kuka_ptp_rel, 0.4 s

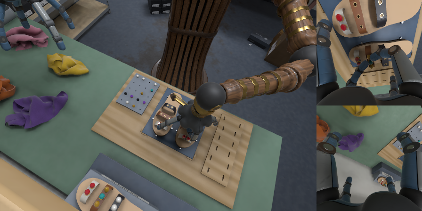R joints 93 92 -67 109 95 -95 -43, 555 -607 350, 28 1 -96, 47 87 14, 195, tips 0 -110 179, 109 0 179, 0 109 179, -109 0 179. L joints 17 79 -85 84 78 -94 78, 723 -30 91, 0 0 -100, -98 -21 0, 14, tips 0 16 161, 129 0 170, 0 -17 161, -129 0 170. Torso joints 264. Camera 945 -174 743, -42 0 -91, -13 99 6

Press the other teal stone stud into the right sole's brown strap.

L: PTP_REL {A1 -0.69, A2 0.65, A3 1.15, A4 1.77, A5 0.61, A6 -1.55, A7 1.69}
L: GRIP(21.0)
L: SET_thumb({thumb_x 0.0, thumb_y 1.3, thumb_z 0.8})
L: SET_index({index_x 12.8, index_y 0.0, index_z -9.3})
L: SET_ring({ring_x -12.6, ring_y 0.0, ring_z -9.8})
